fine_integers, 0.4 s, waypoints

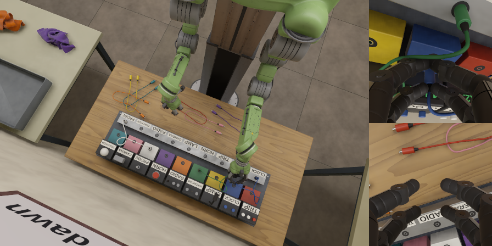R 351 -164 166, 0 0 -100, 34 94 0, 23, tips 18 -20 147, 18 20 147, -18 20 146, -18 -20 147. L 562 281 103, 50 18 -85, -33 94 1, 0, tips 18 3 145, 18 -6 146, -18 -10 146, -18 8 146. Base. Camera 655 36 1237, -23 -10 -97, -39 92 0
35138,-16380,16606,-5420,-30942,-57,2340,1842,-1979,14664,1842,1960,14664,-1842,1992,14642,-1842,-2002,14650,56167,28114,10323,-4351,25526,1366,0,1843,338,14522,1842,-589,14576,-1842,-970,14615,-1842,819,14621,0,0,0

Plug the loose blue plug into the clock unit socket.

35114,-16388,16617,-5419,-30942,-49,2345,1842,-1987,14663,1842,1971,14660,-1842,1973,14634,-1842,-2031,14659,56671,28486,8649,-4336,25530,1357,10,1843,-1983,12999,1842,2963,12028,-1842,2628,12169,-1842,-2732,12171,-6,-10,1
